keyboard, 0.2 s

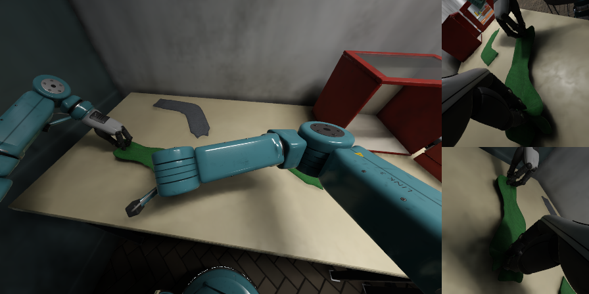R -138 395 212, -1 100 1, -50 -1 87, 0, tips 15 38 126, 22 52 126, 4 51 126. L -352 395 351, 1 100 -1, -100 1 7, 0, tips 15 -36 125, 22 -50 125, 4 -49 125. Base. Head 0 49. Camera 1243, 0 75 66, 100 0 0

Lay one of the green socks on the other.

R> r37 thumb 1 10 -5 index -1 -8 -3 middle 0 -4 -3 L> r37 thumb 1 -3 -2 index 0 2 -1 middle 0 1 -1
